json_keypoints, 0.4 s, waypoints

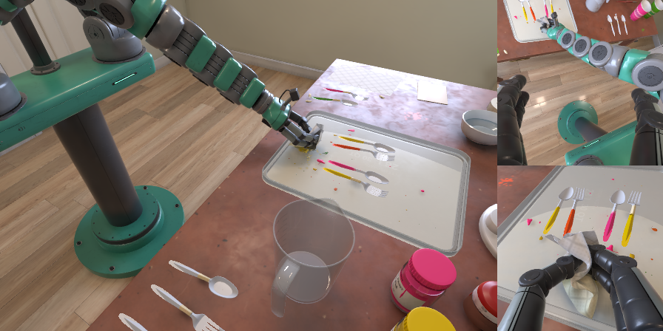R 806 217 796, 77 29 -57, 35 -94 0, 0, tips 0 -4 143, 12 3 146, -12 4 146. L 438 255 1194, 42 -39 -82, -29 -91 28, 126, tips 0 75 145, 12 -74 147, -12 -74 147. Camera 1024 -374 1275, -43 59 -68, 82 57 -2
{"right": {"points": [713.3, 182.4, 864.6, 802.0, 226.5, 796.1, 809.1, 207.8, 796.2], "thumb": [0.0, -3.8, 143.4], "index": [11.5, 2.8, 146.0], "middle": [-11.5, 3.7, 146.2]}, "left": {"points": [388.0, 300.9, 1293.0, 417.2, 187.7, 1215.1, 459.4, 321.3, 1173.8], "thumb": [0.0, 75.1, 145.4], "index": [11.5, -74.1, 146.5], "middle": [-11.5, -74.1, 146.5]}}

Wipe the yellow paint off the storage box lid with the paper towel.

{"right": {"points": [712.2, 182.0, 852.0, 801.7, 226.0, 784.5, 808.8, 207.3, 784.6], "thumb": [0.0, 13.2, 133.5], "index": [11.5, -13.2, 138.0], "middle": [-11.5, -12.3, 138.2]}, "left": {"points": [387.8, 301.2, 1293.2, 417.0, 188.0, 1215.4, 459.3, 321.5, 1174.0]}}
